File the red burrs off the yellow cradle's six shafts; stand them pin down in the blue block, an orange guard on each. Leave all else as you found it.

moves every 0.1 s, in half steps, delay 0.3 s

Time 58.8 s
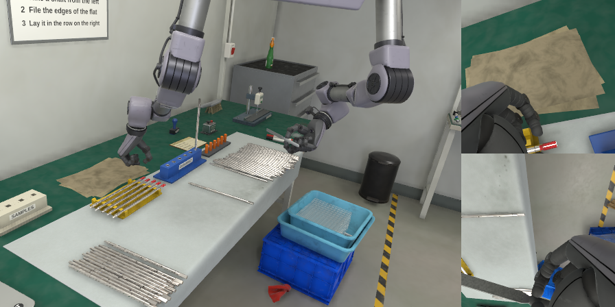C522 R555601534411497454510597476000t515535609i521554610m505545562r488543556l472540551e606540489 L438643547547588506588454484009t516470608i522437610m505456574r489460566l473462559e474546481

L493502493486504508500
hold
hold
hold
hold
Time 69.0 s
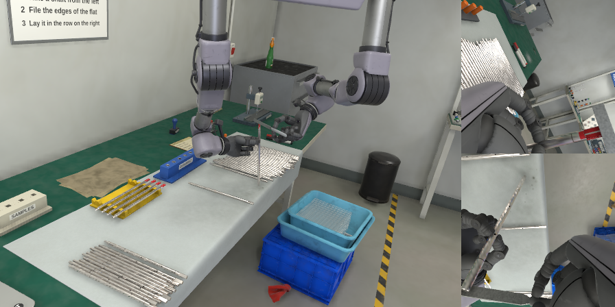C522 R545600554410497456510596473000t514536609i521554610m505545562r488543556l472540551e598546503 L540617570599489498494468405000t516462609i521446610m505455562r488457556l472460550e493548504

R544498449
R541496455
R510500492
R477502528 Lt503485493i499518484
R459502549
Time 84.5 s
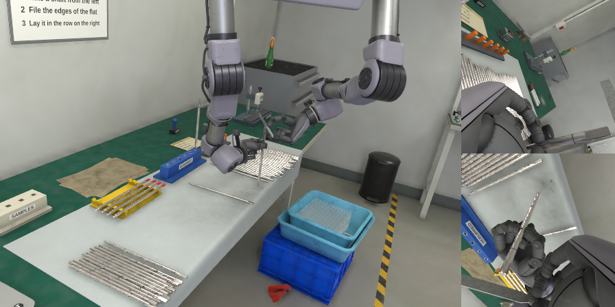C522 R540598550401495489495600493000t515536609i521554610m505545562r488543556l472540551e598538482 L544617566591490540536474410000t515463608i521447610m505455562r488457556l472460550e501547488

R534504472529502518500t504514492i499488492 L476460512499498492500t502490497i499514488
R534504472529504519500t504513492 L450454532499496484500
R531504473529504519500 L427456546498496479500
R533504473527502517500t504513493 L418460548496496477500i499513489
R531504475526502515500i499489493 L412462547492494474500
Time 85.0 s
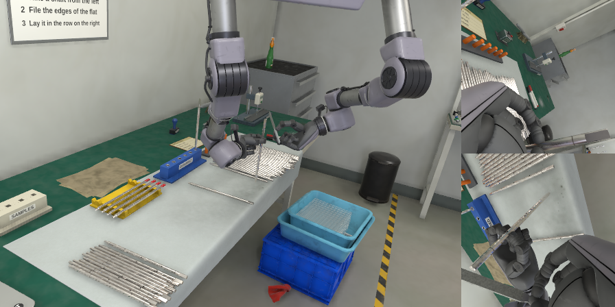C522 R548598544402484488482597515000t516535609i521554610m505545562r488543556l472540551e610534478 L540611568591487540536472411000t514463609i521447610m505455562r488457556l472460550e503546482

R526502480522502514500 L411462545486494475500
R517502485516502511500 L407462542480492478500
R510502492511502506500 L408466538475490481500
R505500497 L406470538472484485500t504490496
R502500498 L405474542473478491500
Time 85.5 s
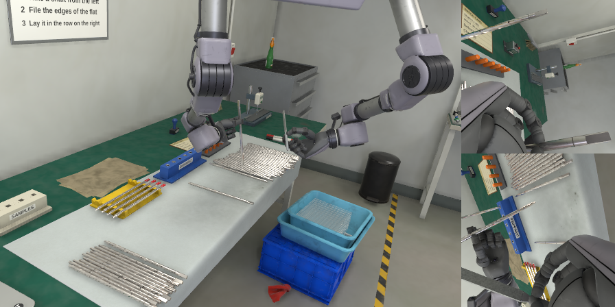C522 R555598537405472485469587537000t516535609i521554610m505545562r488543556l472540551e623530479 L516600581584472547532456416000t514463609i521447610m505455562r488457556l472460550e492547480

L407480544478476496500
L408488548484474499500
L415496554487476504500
L423504555489480506500
L432508553493482507500
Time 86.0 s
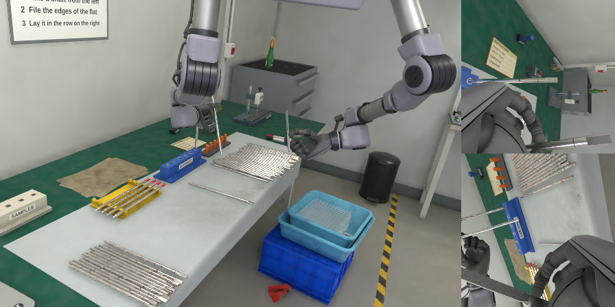C522 R556598537405472485468586540000t516535609i521554610m505545562r488543556l472540551e624530479 L493594591574477564540438432000t514463609i521447610m505455562r488457556l472460550e486546476

L440510548495484507500
L450510542495488505500
L459510535497492506500
L469514525497494504500
L481518515497496504500
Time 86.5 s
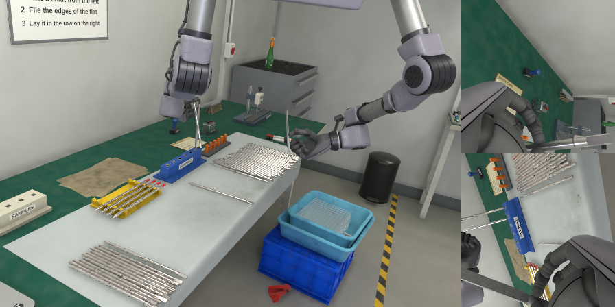C522 R556598537405472485468586540000t516535609i521554610m505545562r488543556l472540551e624530479 L474595605563486576553436444000t514463609i521447610m505455562r488457556l472460550e480547485

L493518507498496502500
L497514504
hold
hold
hold
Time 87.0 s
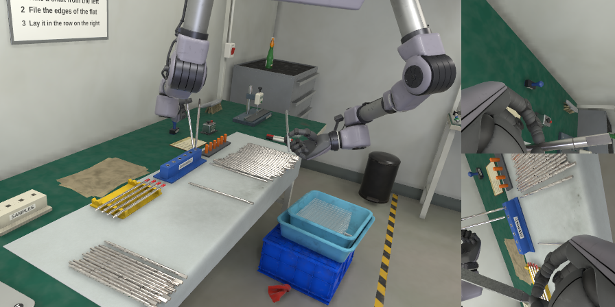C522 R556598537405472485468586540000t516535609i521554610m505545562r488543556l472540551e624530479 L468599610560489579557437447000t514463609i521447610m505455562r488457556l472460550e477548491

L498504500
Rt503512493 L494508501
L487510502
L487510504
L489508502
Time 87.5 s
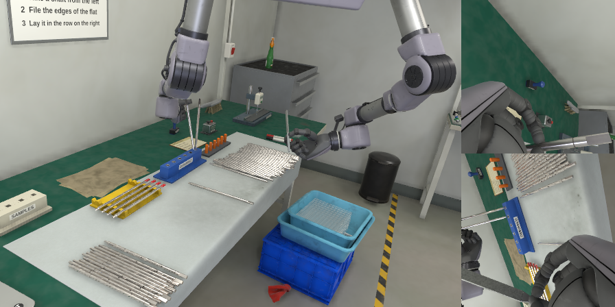C522 R556598537405472485468586540000t516535609i521554610m505545562r488543556l472540551e624530479 L468600610560489579557437448000t514463609i521447610m505455562r488457556l472460550e476548492

L493508503
hold
L498502500
hold
hold
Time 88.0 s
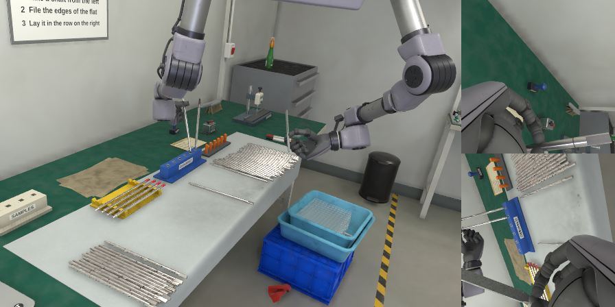C522 R556598537405472485468586540000t516535609i521554610m505545562r488543556l472540551e624530479 L466603610560489579557437448000t514463609i521447610m505455562r488457556l472460550e473547494

L500502502
L499504504
L500506502
L500508500
L500510500
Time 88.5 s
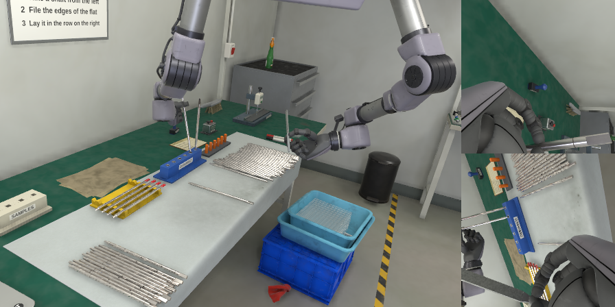C522 R556598537405472485468586540000t516535609i521554610m505545562r488543556l472540551e624530479 L465603610560489579557437448000t514463609i521447610m505455562r488457556l472460550e473547495

L500510500
hold
hold
hold
hold
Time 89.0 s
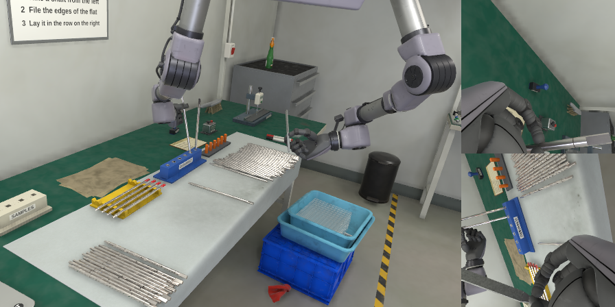C522 R556598537405472485468586540000t516535609i521554610m505545562r488543556l472540551e624530479 L465605611560489579557437447000t514463609i521447610m505455562r488457556l472460550e472547497

L507502497
L511504494
L514506490502500502500
L514506490503500505500
L518504489505500507500
L523506486504500509500
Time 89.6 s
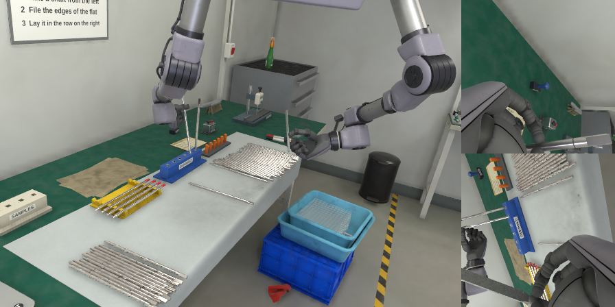C522 R556598537405472485468586540000t516535609i521554610m505545562r488543556l472540551e624530479 L467606610560489579557437447000t514463609i521447610m505455562r488457556l472460550e473547496

L528508479506500511500
L533512477508502512500
L530522479508502510500
L521532484505500507500
L512530492503500505500
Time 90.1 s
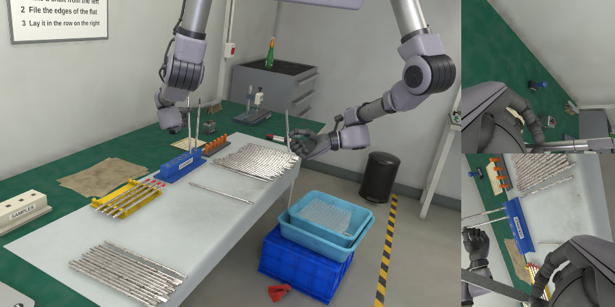C522 R556598537405472485468586540000t516535609i521554610m505545562r488543556l472540551e624530479 L473607606561490578562444444000t514463609i521447610m505455562r488457556l472460550e475548493

L505522497
L500512500
hold
L500502500t505490496
hold
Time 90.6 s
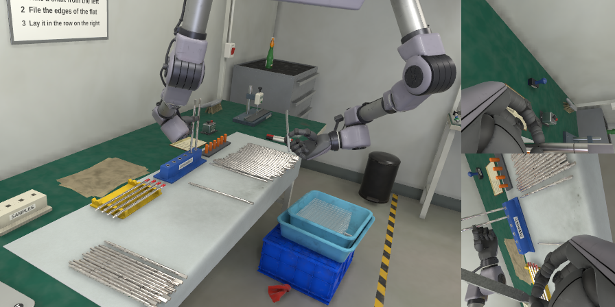C522 R556598537405472485468586540000t516535609i521554610m505545562r488543556l472540551e624530479 L477613603562490578564449442000t514463609i521447610m505455562r488457556l472460550e475548498

hold
R500500500495496495500t502512494i499489492 L500502498500498500500t503495498i500507495
R498500498490492490500 L500502498502496498500t499500500i500501500
R498502498484486485500 L500502498505496497500t500501500i500499500
R498502498479484482500 L500502498
R500502500477484480500 L495502493t500501500i500499500
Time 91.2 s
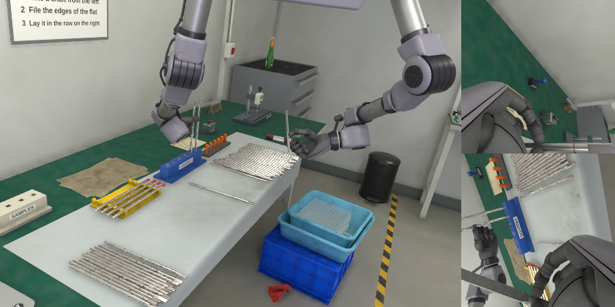C522 R556598537405473485469587538000t516535609i521554610m505545562r488543556l472540551e624530479 L477613604562490578564450442000t514463609i521447610m505455562r488457556l472460550e474548498

R498502498477484480500 L488504486500500498500t500501500i500498500
R498502498477482480500 L479508470t500505500i500494499m500500501
R498502500477484480500 L469512458496502501500t501507500i501491499m500501505r500502505l500501504
R498502500477484480500 L461526444484506507500t502505500m500502507r500503506l501503505
R496504497479482480500 L456536437474508511500m500502508r500503507l501502506
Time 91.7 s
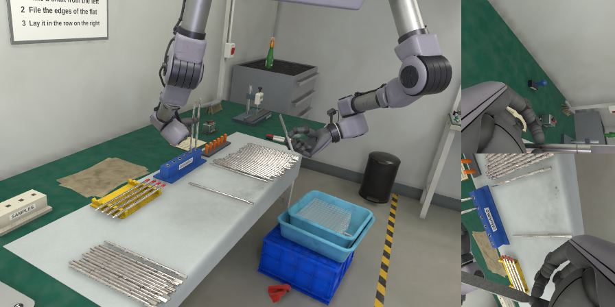C522 R556599536404485476480596518000t515535609i521554610m505545562r488543556l472540551e620531479 L476614602560487579564450442000t514465609i522445610m505455562r488457556l472460550e474548499

R498502500479482480500 L454540431469508515500m500500506r500501506l500501505
R498502500477484480500 L452538426469508517500m500499505l500500504
R498502498479486482500 L456534427468510519500
R496502499484486485500 L460530430469510517500
R498502500488490490500 L462528430467510516500r500500501
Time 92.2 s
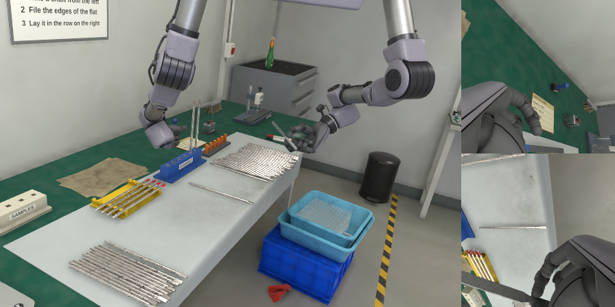C522 R556600535407496464497600497000t515535609i521554610m505545562r488543556l472540551e613535482 L466622587564504576565445447009t515471609i522436609m505457571r489461563l473463557e469546487

R498502500491494492500 L465526437466510518500t500500499
L471522446468510519500
L474520451468508519500
L479520458468508519500
L480522462468508519500
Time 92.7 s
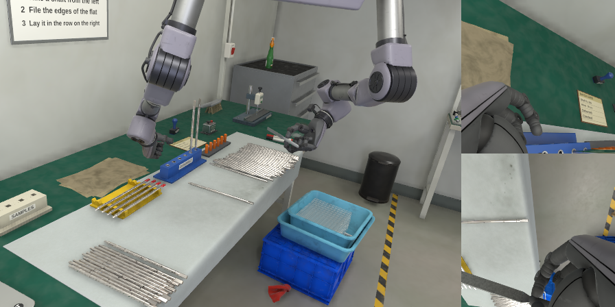C522 R555601535411502455510598483000t515535609i521554610m505545562r488543556l472540551e606539486 L455631569568534565570442457010t515471609i522436609m505456574r489460566l473463559e468543475

L482522466468506519500
L481522468468506519500
L483522470468508519500
L483520472468508519500
L483518472468508521500
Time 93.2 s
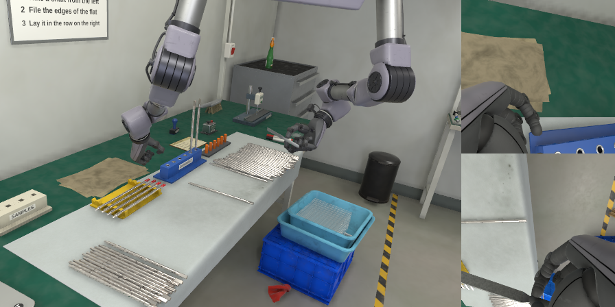C522 R555601535411502455511598483000t515535609i521554610m505545562r488543556l472540551e605539486 L449637557564561546576444469010t516471608i522436609m505456574r489460566l473463559e471543471

L485518473468508519500
L485516473468508519500
L483514472466508518500
L484512475466508518500
L486510477469508517500
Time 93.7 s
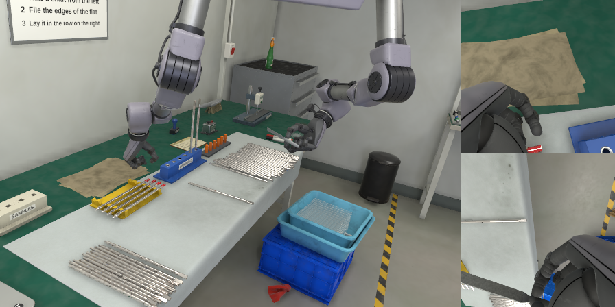C522 R555601535411502455511598483000t515535609i521554610m505545562r488543556l472540551e605539486 L444642548555581521584449478010t516471608i522436609m505456574r489460566l473463559e474545474

L487504479471508515500
L489500482473508513500
L492500488480506511500
L496502491487504506500
hold
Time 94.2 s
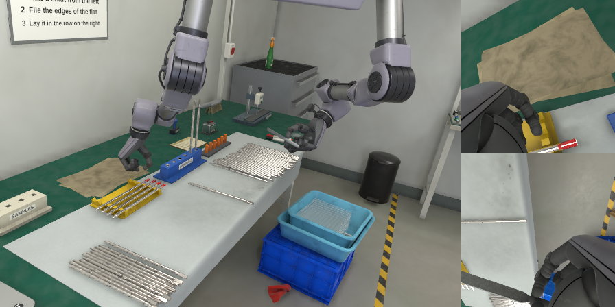C522 R555601535411502455511598483000t515535609i521554610m505545562r488543556l472540551e605539486 L439645540541591491590458486010t516471608i522436609m505456574r489460566l473463559e477547482

hold
hold
L497510491t500497500i500503500
L493524484t500498499i500502499
L488538476t500499500i500501500
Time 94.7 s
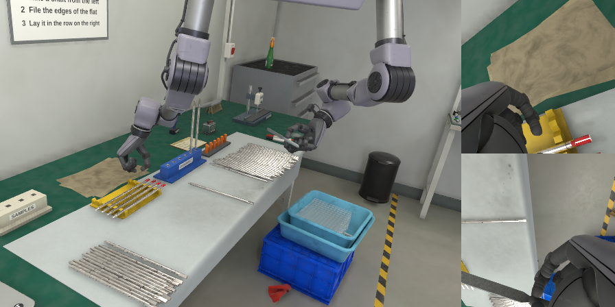C522 R555601535411502455511598483000t515535609i521554610m505545562r488543556l472540551e605539486 L438646538537591482591461487010t516471608i522436609m505456574r489460566l473463559e478547484

L489546474i500501500
L496540479t501497499i500504499m500500499r500500498l500500499
L502532486t500500501i500500501m500501500r500499500l500500501
L507522493t500499500i500501500
L507516497t499500501i500499501m500500501r500500501l500500501
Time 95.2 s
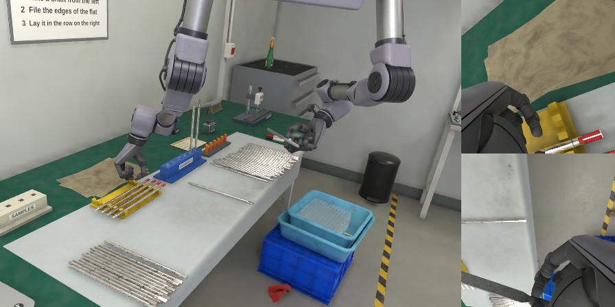C522 R555601535411502455511598483000t515535609i521554610m505545562r488543556l472540551e605539486 L436653534537591482591460487007t516469608i522438609m505456574r489460566l473463559e476547486

L504508499
hold
hold
L500500500
Lt501498500i500501500
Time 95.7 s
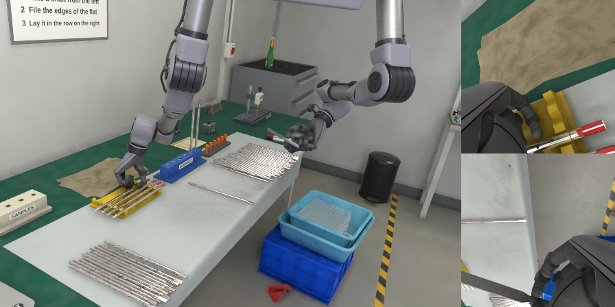C522 R555601535411502455511598483000t515535609i521554610m505545562r488543556l472540551e605539486 L437658532537591483591461487005t515468608i522439609m505457574r489460566l473463560e476548489

Lt500495500i499505500
hold
Lt500501500i500505500
Li499505500
Lt501500500i500501500
Lt501493497i500505497m500500498r500500499l500500498
Lt502486493i499509493m500500497r500500497
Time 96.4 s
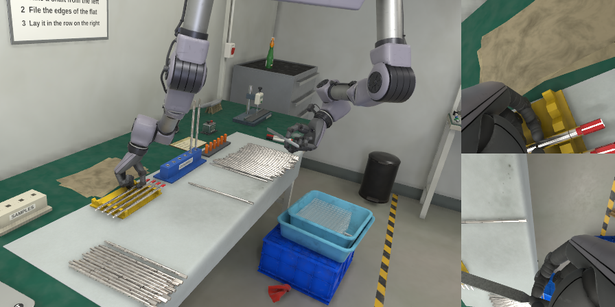C522 R555601535411502455511598483000t515535609i521554610m505545562r488543556l472540551e605539486 L437658532537591482591461487000t515465609i522444610m505456575r489460566l473463560e477548489

Lt502483491i499513490m500500497l500500497
Lm500500497r500500497
Lt503485493i499514491m500500497r500500497l500500498
L498490500m500500497l500500498
L500478500m500500497r500500497l500500498
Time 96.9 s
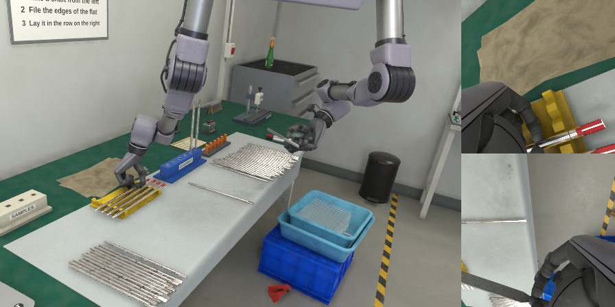C522 R555601535411502455511598483000t515535609i521554610m505545562r488543556l472540551e605539486 L437658532537591482591461487000t515463607i521446608m505456572r489460564l473462558e477548489

L500468500m500500497r500500497l500500498
L506458503502502498500
L523440506510508490500m500500497r500499497l500499498
L545426510517514483500
L564424516521516475500
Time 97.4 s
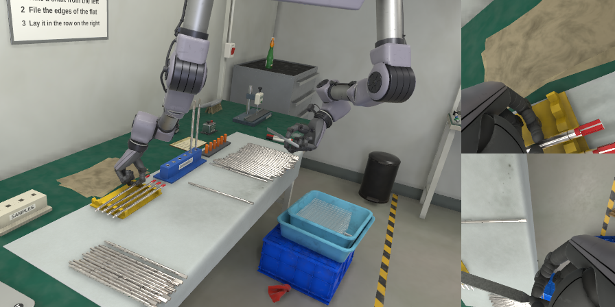C522 R555601535411502455511598483000t515535609i521554610m505545562r488543556l472540551e605539486 L437654532537591482591461487000t514462607i521446609m505456567r489460560l473462555e477547485

L577432524523514472500i499515489m500499498r500499499l500499498
L584440527524514470500
L586446528522512469500
L588452530522512469500
L586456532522510469500
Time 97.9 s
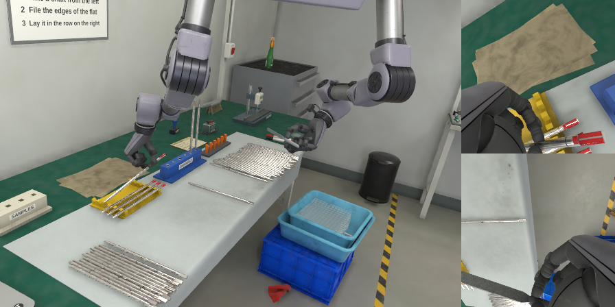C522 R555601535411502455511598483000t515535609i521554610m505545562r488543556l472540551e605539486 L450637535549587491582451472000t513461607i521446609m505456564r488459557l473461552e480544469

L588458532522510469500
L586458532522510469500
L583458533522510467500
L583460533522508467500
L579462533522508469500
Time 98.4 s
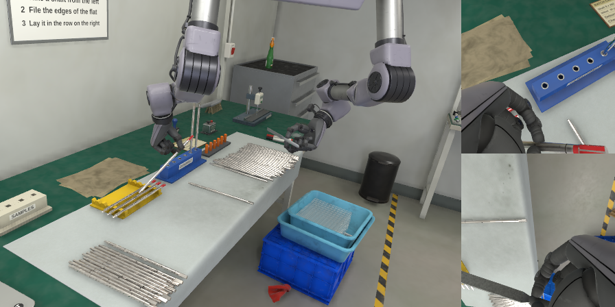C522 R555601535411502455511598483000t515535609i521554610m505545562r488543556l472540551e605539486 L473624543569572500564439453000t512461607i521447609m505455563r488458556l472461551e486541462

L579462535524510470500t507488494r500499500l500499500
L575466534524510470500
L577468534524508470500
L575470534524508470500
L573474534526508470500
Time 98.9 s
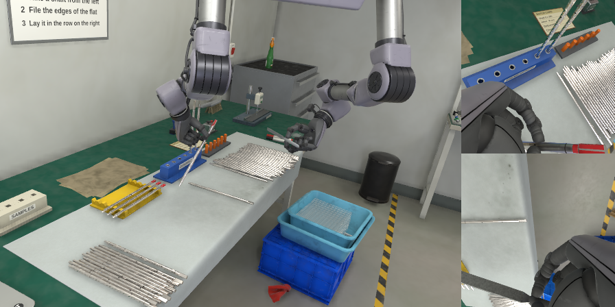C522 R555601535411502455511598483000t515535609i521554610m505545562r488543556l472540551e605539486 L495613552586551506543436436000t512461607i521447609m505455563r488458556l472461551e492541462

L571480533525510472500
L572486531523510472500
L572492531523510472500
L568500529523508472500
L566512526523508472500
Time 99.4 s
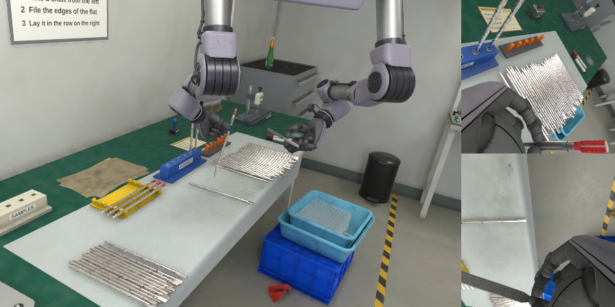C522 R555601535411502455511598483000t515535609i521554610m505545562r488543556l472540551e605539486 L514605560596526507521443420000t513461607i521447609m505455563r488457556l472460551e498543467

L565522522521510473500
L560528519521508475500
L550530515518504479500
L535530510513502486500t507487494i499515488
L519528506505500493500
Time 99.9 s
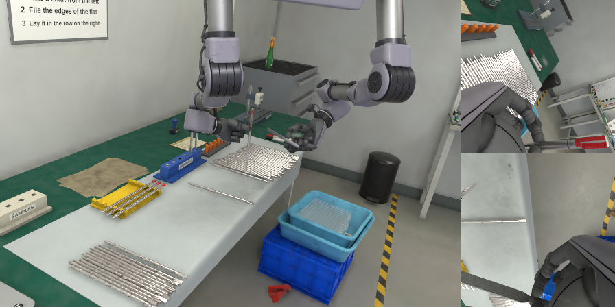C522 R555601535411502455511598483000t515535609i521554610m505545562r488543556l472540551e605539486 L532605567600500501501458409000t513461607i521447609m505455563r488457556l472460551e500546481

L508522503503500496500
L502514500
L500508500
hold
hold
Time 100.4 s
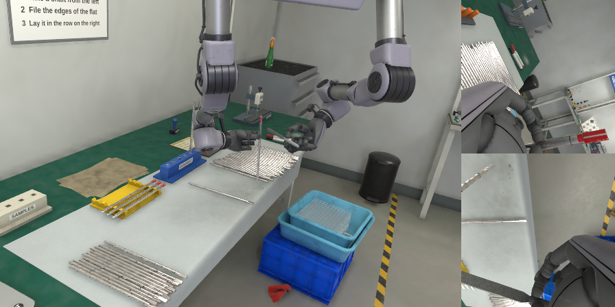C522 R555601535411502455511598483000t515535609i521554610m505545562r488543556l472540551e605539486 L540611569599488499495468405000t515462607i521446609m505455563r488457556l472460551e497548495

hold
R491494515496498501500t503516492i499485488 L500506500
R480490533490498500500t503517491i499484487 L500512500
R463488558490498500500 L498518502
R453492571492498499500 L500518502
